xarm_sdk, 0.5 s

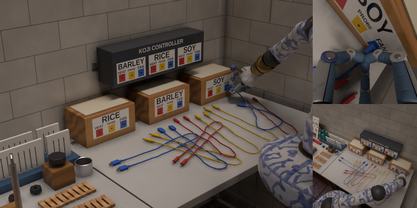R 695 -338 845, 71 9 -70, 34 -91 23, 0, tips 0 -9 134, 5 3 131, -8 5 134. Base. Camera -500 1107 1548, 70 -60 -38, -65 -76 -1
arm.set_servo_cartesian([695.2, -338.1, 845.3, 162.1, -42.3, 32.6])
arm.set_gripper_position(0)
arm.move_thumb(0.0, -8.7, 133.5)
arm.move_index(4.7, 3.0, 131.3)
arm.move_middle(-7.9, 5.4, 133.9)
base.move(0.0, 0.0, 0.0)

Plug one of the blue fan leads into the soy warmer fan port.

arm.set_servo_cartesian([692.2, -338.8, 845.0, 162.1, -42.3, 32.6])
arm.set_gripper_position(80)
arm.move_thumb(0.0, -14.8, 132.6)
arm.move_index(12.8, 7.0, 132.4)
arm.move_middle(-12.8, 7.4, 132.9)
base.move(0.3, 0.0, 0.0)
